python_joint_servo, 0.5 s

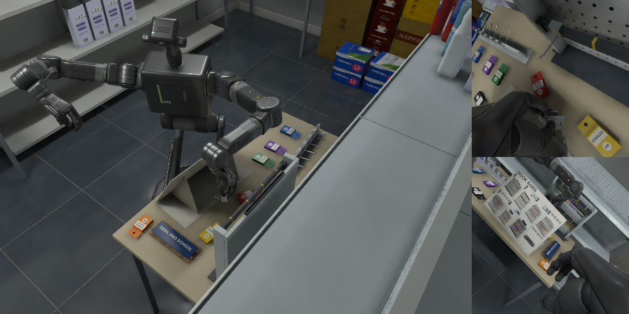R joints 139 72 -106 94 136 -85 -45, 409 -317 345, 2 8 -100, 27 96 8, 30, tips 15 37 124, 21 83 125, 0 83 126, -9 33 67, -19 34 61. L joints 111 42 -103 79 -78 103 -13, 536 280 176, 24 -35 -91, 62 -66 42, 10, tips 19 -59 116, 22 -85 126, 4 -82 127, -9 -33 67, -20 -34 60. Torso joints 233. Base. Camera 1397 462 1279, -69 -10 -71, -14 99 0
right.servo_j([2.418, 1.255, -1.855, 1.647, 2.378, -1.481, -0.785])
right.gripper.move(0.030)
right.move_thumb(0.015, 0.037, 0.124)
right.move_index(0.021, 0.083, 0.125)
right.move_middle(0.000, 0.083, 0.126)
right.move_ring(-0.009, 0.033, 0.067)
right.move_little(-0.019, 0.034, 0.061)
left.servo_j([1.941, 0.741, -1.792, 1.386, -1.358, 1.795, -0.231])
left.gripper.move(0.010)
left.move_thumb(0.019, -0.059, 0.116)
left.move_index(0.022, -0.085, 0.126)
left.move_middle(0.004, -0.082, 0.127)
left.move_ring(-0.009, -0.033, 0.067)
left.move_little(-0.020, -0.034, 0.060)
torso.move(0.233)
base.move(0.000, 0.000, 0.000)

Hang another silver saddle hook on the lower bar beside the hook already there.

right.servo_j([2.417, 1.255, -1.855, 1.646, 2.378, -1.480, -0.786])
right.move_thumb(0.015, 0.038, 0.124)
right.move_index(0.022, 0.083, 0.125)
right.move_ring(-0.009, 0.032, 0.068)
right.move_little(-0.019, 0.034, 0.060)
left.servo_j([1.934, 0.700, -1.814, 1.338, -1.419, 1.808, -0.360])
left.gripper.move(0.000)
left.move_thumb(0.020, -0.073, 0.106)
left.move_index(0.022, -0.076, 0.126)
left.move_middle(0.004, -0.076, 0.126)
left.move_ring(-0.009, -0.032, 0.067)
left.move_little(-0.019, -0.034, 0.060)
